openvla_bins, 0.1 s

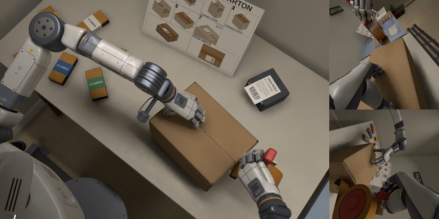R 250 153 969, 41 -28 87, -72 -68 12, 17, tips 8 31 125, 21 61 123, 5 66 124, -12 68 122, -28 70 109. L 55 30 1143, 1 33 94, -93 -35 13, 86, tips 15 4 125, 21 -97 125, 4 -97 125, -12 -98 121, -27 -97 106. Base. Camera 1317, 0 -33 -94

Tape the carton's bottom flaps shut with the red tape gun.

128 126 123 128 128 128 6 128 128 128 128 128 128 128 128 128 128 128 128 128 128 128 128 128 128 128 128 128 187 128 128 128 128 128 128 128 128 128 128 128 128 128 128 128 128 128 128
